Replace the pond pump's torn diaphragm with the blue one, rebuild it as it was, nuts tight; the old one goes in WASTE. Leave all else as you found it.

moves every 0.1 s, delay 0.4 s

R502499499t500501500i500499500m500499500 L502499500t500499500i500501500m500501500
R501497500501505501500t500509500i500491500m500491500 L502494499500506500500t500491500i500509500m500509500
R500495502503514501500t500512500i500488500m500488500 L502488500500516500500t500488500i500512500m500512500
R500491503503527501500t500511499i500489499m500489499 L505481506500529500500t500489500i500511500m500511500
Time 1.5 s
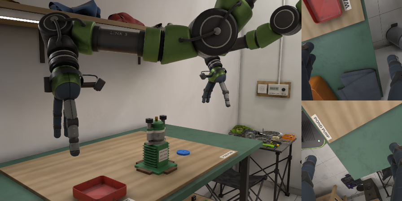C507 R575539546500600500456500590126t500425646i512574647m488574647e631457508 L456539390500600500544500410126t500575645i512426647m488426647e536482407

R501486504503540501500t500510499i500490499m500490499 L510476516500542500500t500489500i500511500m500511500
R504480502501550501500t500511500i500489500m500489500 L518477531500546500500t500489500i500511500m500511500
R508476499498557501500t500512500i500488500m500488500 L525483545500543501500t500489500i500511500m500511500
R512475500497561501500t500512500i500488500m500488500 L531490557500539501500t500489500i500511500m500511500
R514477502497562501500t500512500i500488500m500488500 L535495565500536500500t500489500i500511500m500511500
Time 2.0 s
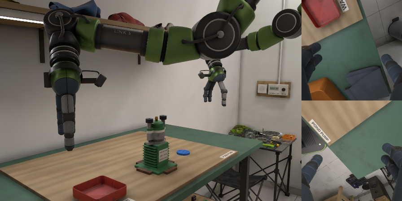C507 R574537547500600503476497597103t500439645i512559647m488559647e635463507 L457535391500600500522500402104t500561646i512440647m488440647e540485408

R515480507498563501500t500512500i500488500m500488500 L537497570500536500500t500489500i500511500m500511500
R515482509498564501500t500512500i500488500m500488500 L538498572500536500500t500489500i500511500m500511500
R516483511499564501500t500507500i500495500m500495500 L538498572500536500500t500499500i500501500m500501500
R516483512499565501500t500524494i500482497m500482497 L538498572501536500500t500485497i500512498m500512498
R516483512500563501500t500507499i500494499m500494499 L538497572501536500500t500495500i500504500m500504500
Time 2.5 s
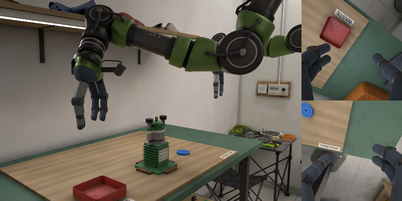C507 R578529549501600502551498586067t500458645i512541647m488541647e647477501 L468531412500600500469500405069t500544646i512457647m488457647e557494414

R515484512500561501500t500520494i500483496m500483496 L538497572501536500500t500498500i500502500m500502500
R513486511500553501500t500490503i500506502m500506502 L538497573501536500500t500502501i500500501m500500501
R510488509500542501500i500508502m500508502 L538498573500536500500
R507492506500529501500 L538498573501536500500i500501500m500501500
L538498573501536499500
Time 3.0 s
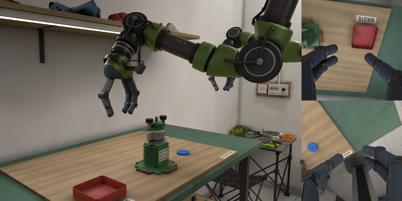C507 R583523553501600500598499520031t500477643i512525645m488525645e657486494 L482530439500600500429500430050t500533645i512466647m488466647e571498418

Rt500498500 L538498572501536499500
L538497573501536500500
L538498572501536500500
L538497573501536500500
L538497573501536500500
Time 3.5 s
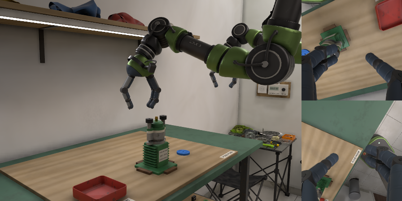C507 R586520556500600499598500480049t500467646i512533647m488533647e659488492 L496529467500600500405500470050t500534646i512467647m488467647e577499420

L538497573501536500500
L537498571501535500500
L536498569501534500500
L532498560501530500500
L526498549501524499500
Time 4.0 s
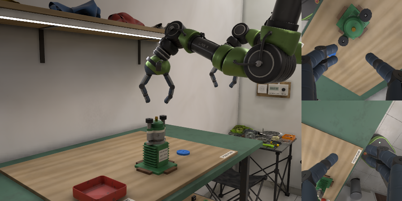C507 R586520556500600500598500480050t500466646i512533647m488533647e659488491 L510529495500600499401500517050t500534646i512467647m488467647e578498426

L518498533501517499500
hold
L505499507
hold
L502499500
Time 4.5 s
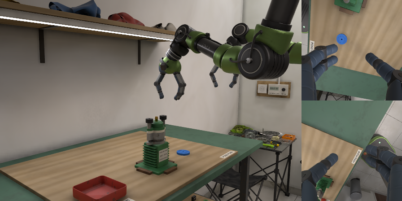C507 R586520556500600500598500480050t500466646i512533647m488533647e660488491 L522529517500600500415500552050t500534646i512467647m488467647e577496435

R501499499
hold
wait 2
R502498498 L501498498
hold
hold
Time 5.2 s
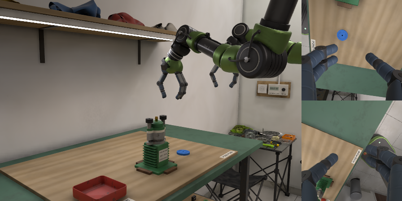C507 R586520556500600500598500480050t500466646i512533647m488533647e660488491 L523528519501600500417500555050t500534646i512467647m488467647e577495436

R502499499 L502499499
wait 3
B500501501
B497507510
B492518525
L499499497500500500500 B486531542
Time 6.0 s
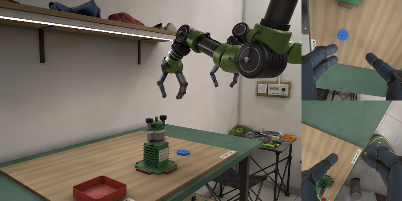C507 R586520556500600500598500480050t500466646i512533647m488533647e660488491 L523528519501600500417500555050t500534646i512467647m488467647e577496435

R496498493501500499500 B481542556
L494500492 B477549566
B475552572
B475552572
B477548567
